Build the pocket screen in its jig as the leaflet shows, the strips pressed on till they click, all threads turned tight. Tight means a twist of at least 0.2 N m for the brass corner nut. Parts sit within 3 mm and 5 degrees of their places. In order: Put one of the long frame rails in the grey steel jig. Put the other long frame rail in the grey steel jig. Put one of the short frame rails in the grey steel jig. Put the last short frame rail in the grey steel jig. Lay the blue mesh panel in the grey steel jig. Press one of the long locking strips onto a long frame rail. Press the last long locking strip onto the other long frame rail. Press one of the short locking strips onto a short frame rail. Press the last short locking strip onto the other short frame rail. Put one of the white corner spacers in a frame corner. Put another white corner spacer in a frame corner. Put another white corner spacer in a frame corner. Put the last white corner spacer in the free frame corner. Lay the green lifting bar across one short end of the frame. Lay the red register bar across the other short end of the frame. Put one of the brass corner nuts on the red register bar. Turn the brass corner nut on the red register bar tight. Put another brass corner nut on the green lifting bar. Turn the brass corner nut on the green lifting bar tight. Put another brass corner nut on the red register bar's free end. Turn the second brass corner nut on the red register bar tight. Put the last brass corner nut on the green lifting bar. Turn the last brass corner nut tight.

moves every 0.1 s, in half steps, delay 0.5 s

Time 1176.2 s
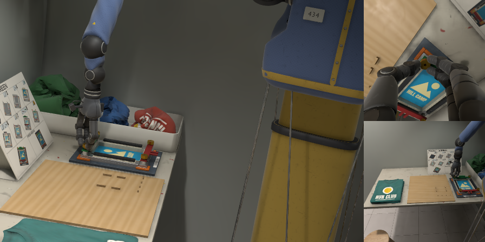C516 R439678751500600500465500594013t500480676i515516678m485516678e455499809

R502496502500602500500
R502498502500602500500e500510502
R502498502500602500500
R502496502500600500500
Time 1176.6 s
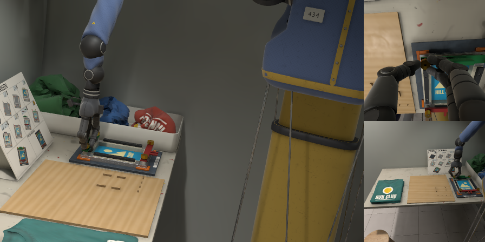C516 R438678751500600500537500593013t500480676i515516678m485516678e455500810

R502498502500600502500
R502498502500602502500e502510506
R504496502500602500500
R504496502500602500500
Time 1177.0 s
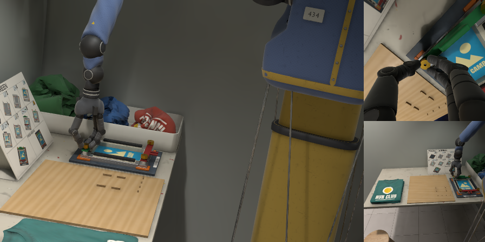C516 R438678751500600500590500544013t500480676i515516678m485516678e456501811

R504498502500602500500
R504498502500602500500
R504496502500600500500e502508506
R504496502500600500500
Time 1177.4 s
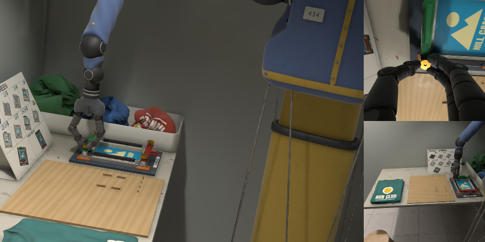C516 R438678752500600500596500473013t500480676i515516678m485516678e457502812

R504498500500602500500
R504498500500602500500
R504496500500600500500
R504498500500600500500e502510506
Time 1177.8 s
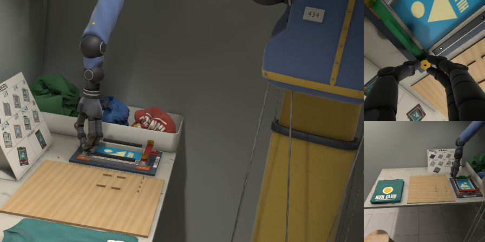C516 R439678752500600500554500416013t500480676i515516678m485516678e457502813

R504498500500602500500
R502496500500602500500
R502498500500602500500
R502498498500602500500t500507497i500495498m500494498
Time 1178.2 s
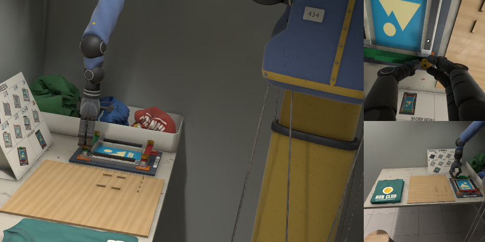C516 R439678752500600500484500401013t500480676i515516678m485516678e457503814

R502498498500602500500t500502500i500499500m500499500e500510502
R502498498500600500500t500499500i500501500m500501500
R502498500500570500500t500498500i500503500m500503500
R502498500t500497500i500504500m500504500
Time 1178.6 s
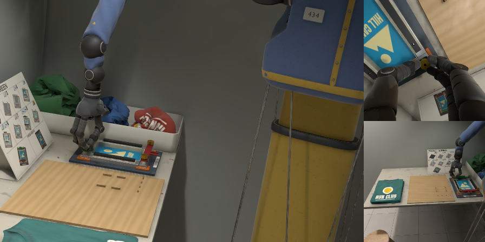C516 R439678752500600500422500437013t500480676i515516678m485516678e458504815

hold
Ri500503500
Rm500502500
Rt500501500i500503500m500502500
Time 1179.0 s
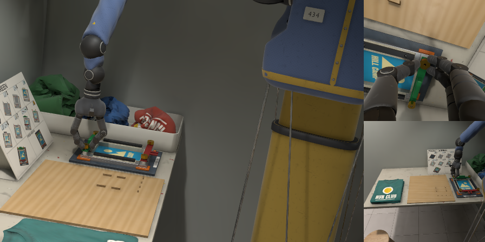C516 R439678751500600500400500503016t500478677i515516678m485517678e459505816

Rm500502500
R502494502t500501500
Rt500499500
hold
hold
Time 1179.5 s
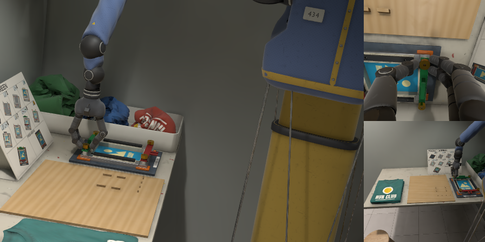C516 R439678751500600500400500508023t500476677i515522678m485521678e458505816

R504498500500462500500
R504498502500422500500e495500492
R502498502500404500500
R502496504500402500500
R502496502500402500500e496498494
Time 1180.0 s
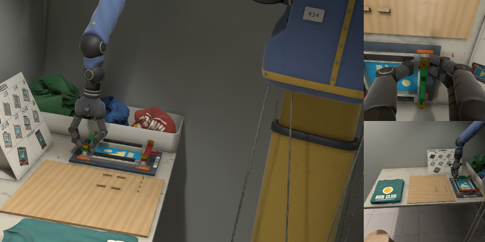C516 R439678752500600500400500508024t500476677i515523678m485522678e459505816

R502498502500402500500
R500498502498400500500
R502498504500400500500
R500496502500402502500
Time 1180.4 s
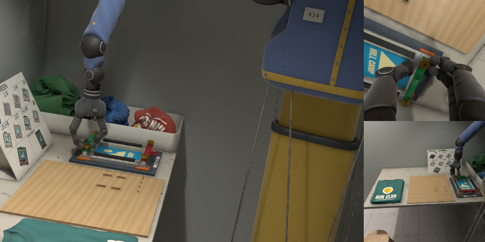C516 R439678752500600500410500457024t500475677i515523678m485522678e458504815

R500496500500402502500e495502492
R502498500500402500500
R502498500500402500500
R502498502500402500500
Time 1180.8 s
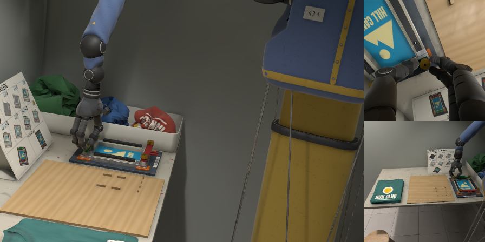C516 R439678752501600500460500408025t500475677i515523678m485522678e458503814

R500496500500402500500e495502492
R500496500500402502500
R500496498500402502500
R502498500500402500500
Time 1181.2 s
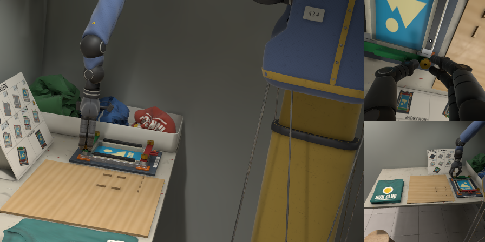C516 R439678752500600500530500405025t500475677i515523678m485522678e457502813

R502498498500402500500e495504492
R502498498500402500500
R502496498500402500500
R504498500500402500500
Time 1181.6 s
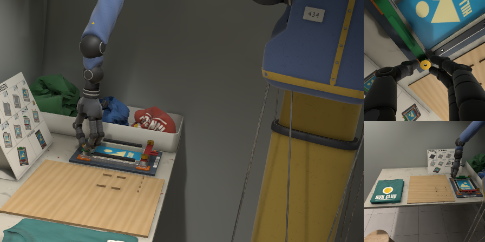C516 R438678752500600500585500447025t500475677i515523678m485522678e456501812

R504498498498402500500
R504498500498402500500e498506496
R504496500500400502500
R504496500500400502500
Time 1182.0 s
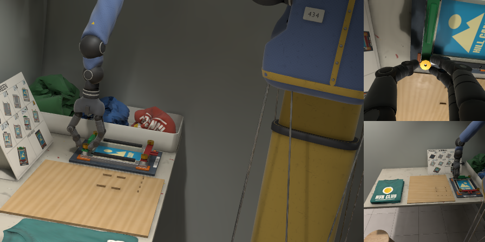C516 R438678751500600500599500515025t500475677i515523678m485522678e456501811

R506496502500402500500
R504498500500402500500
R504498500500402500500
R506498502500402500500e498502498
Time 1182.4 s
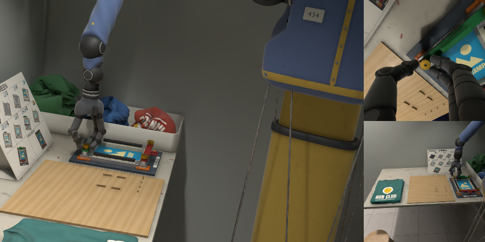C516 R438678751500600500565500576025t500475677i515523678m485522678e456501810

R504496500498402500500t500505500i500496500m500495500
R504496500498402500500i500495500
R504498504500402502500t500505500i500495500m500495500
R504496504500422502500t500500499i500495500m500500499
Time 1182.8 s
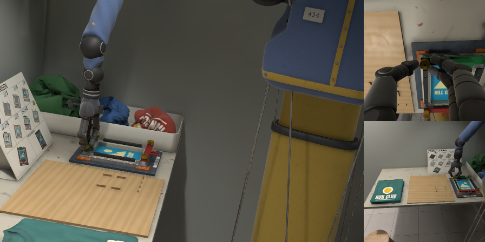C516 R439678751500600500499500600025t500475677i515523678m485522678e455500809

R502496502500460500500t500503499i500498499m500498499
Rt500508497i500496498m500495498
Rt500512496i500494497m500492498
Rt500509497i500496498m500494498
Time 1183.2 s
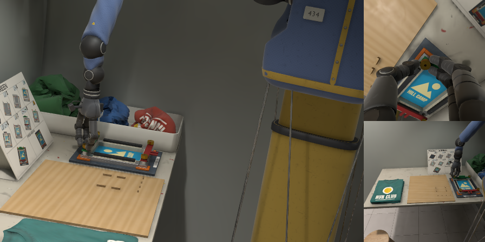C516 R439678751500600500434501576018t500479677i515520678m485519678e455499808

R502496502500522500500
R502496500500560500500
R500496500500588500500e502510506
R500496500500598500500t500509497i500495498m500494498
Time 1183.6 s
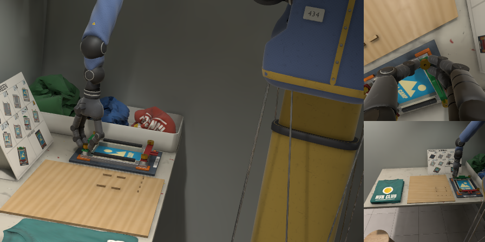C516 R439678751500600500417500556015t500480676i515517678m485517678e454499808

R500496500500598500500t500510496i500494498m500493498
R500496500500598500500t500511496i500493498m500492498
R500496500500598500500
R500496500500598500500m500492497
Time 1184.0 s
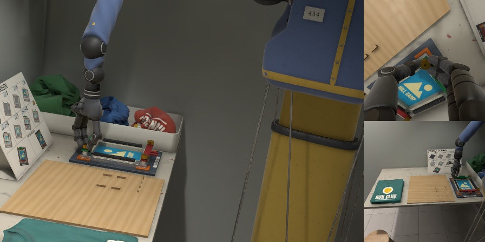C516 R439678751500600500442501582014t500480676i515517677m485517678e455499808

R500496502500598500500e500508502
R500496502500598500500
R500496502500598500500
R502496502500600500500e500510500
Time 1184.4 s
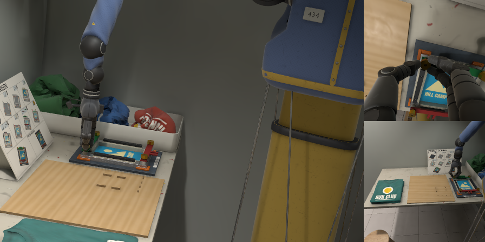C516 R439678751500600499509501600014t500481676i515517677m485517678e455500809

R502496502500598500500
R502496502500598500500
R502496504500598500500e500510502
R502496502500598500500
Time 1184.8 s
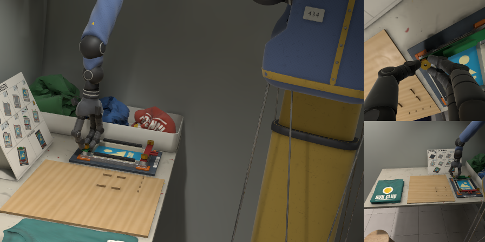C516 R438678751500600499572500570013t500481676i515517678m485517678e455500810

R502496502500600500500
R504496502500600500500
R504496502500598500500e500510500
R504496502500598500500
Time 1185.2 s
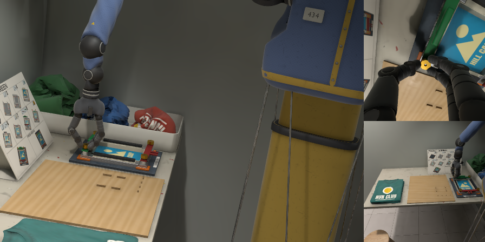C516 R438678752500600499600500506013t500481676i515517678m485517678e456501811

R504496502500598500500
R504496502500598500500e500508502
R504496502500600500500
R504496500500600500500
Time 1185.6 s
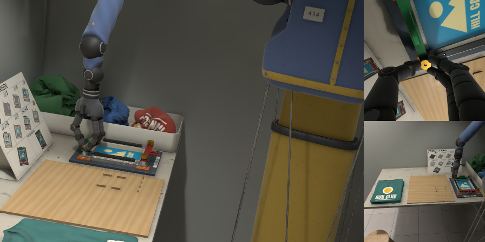C516 R438678752500600500579500439013t500481676i515517678m485517678e457502812

R504496500500598500500
R504496500500598500500e502510506
R504496500500598500500
R504494500500598500500
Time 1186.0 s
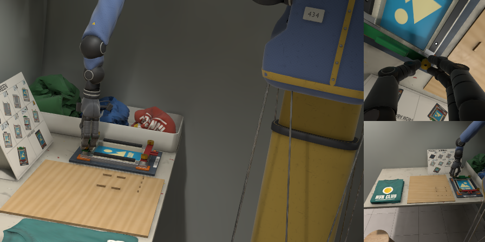C516 R439678752500600500520500402013t500481676i515517678m485517678e457502813

R502496500498600500500
R502496498498598500500
R502494498500598500500t500506498i500496499m500496499e502512506
R502494498500600500500t500501500i500501500m500500501
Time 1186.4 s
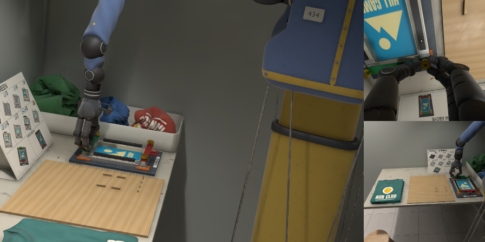C516 R439678752500600500452500412013t500481676i515517678m485517678e458504815

R502496498500594500500t500499500i500502500m500502500
R502496500500558500500t500498500i500503500m500503500
R502496500500522500500t500497499i500504500m500503499
Ri500503500
